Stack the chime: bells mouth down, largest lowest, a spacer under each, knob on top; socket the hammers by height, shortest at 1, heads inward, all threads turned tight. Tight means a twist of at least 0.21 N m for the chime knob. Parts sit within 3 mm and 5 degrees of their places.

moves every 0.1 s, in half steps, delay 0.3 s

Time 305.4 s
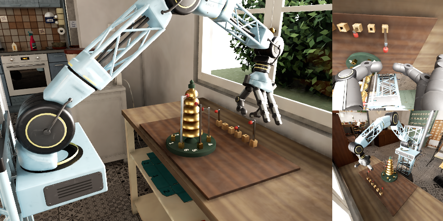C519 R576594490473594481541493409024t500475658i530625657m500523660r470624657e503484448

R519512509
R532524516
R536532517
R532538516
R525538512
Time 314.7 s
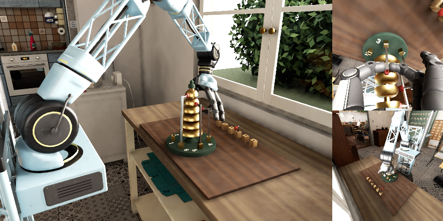C519 R531601514483593466580493441005t500483658i530595676m500512660r470595677e484474461

Ri500517491m500511500r500522487
Rt500495500i500516490m500506500r500522486
Rt500499501i500515489m500502501r500514489
Ri500512490r500508493
R500498500i500509493r500505496
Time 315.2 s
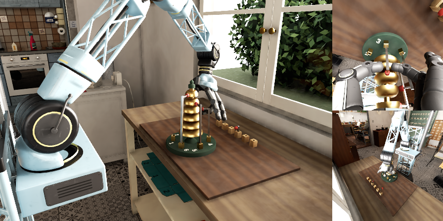C519 R531601514483593466580493441023t500475657i530609669m500522659r470612667e484474461

R500494500t500501500i500505496
R504480504
R507468510500504500500
R515466528500512500500
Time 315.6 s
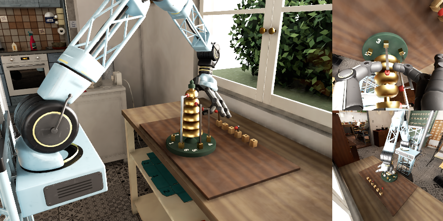C519 R531600514483592466580493441024t500475658i530624658m500523660r470624658e484473461

R524474544500522500500r500500499
R535492562500530500500
R544508573500536500500r500501499e543562539
R550524581500538500500
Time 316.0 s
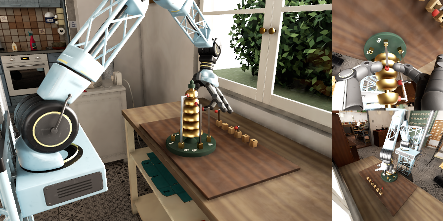C519 R533594518482593467577493437024t500475658i530624657m500523660r470624658e484475463

R554532583500540500500
R551534577503536500500
R545530566503532500500
R533522547501522499500
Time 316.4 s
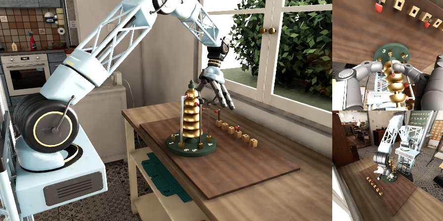C519 R542596533474592472559492420024t500475658i530625657m500523660r470625656e493490472

R520514529500514500500
R509506514
R506502505503504500500
hold
